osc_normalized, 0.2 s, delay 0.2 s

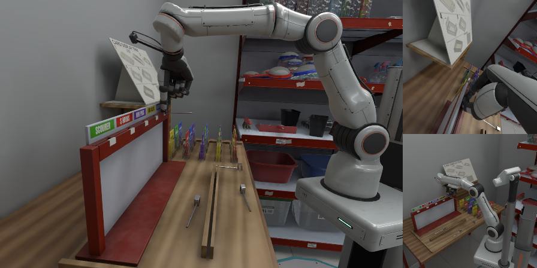R 642 -305 257, 12 -9 -99, -41 -91 3, 1, tips 23 50 176, 23 80 178, 9 64 89, -14 61 79, -31 60 72. Base. Camera 747 511 356, -28 -93 -24, -96 28 4

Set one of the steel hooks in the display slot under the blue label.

[0.000, 0.000, 0.000, 0.000, 0.000, 0.000, 1.00, -0.007, -0.056, 0.019, -0.009, 0.049, 0.017, 0.000, 0.000, 0.000, 0.000, 0.000, 0.000, 0.000, 0.000, 0.000, 0.000, 0.000, 0.000]
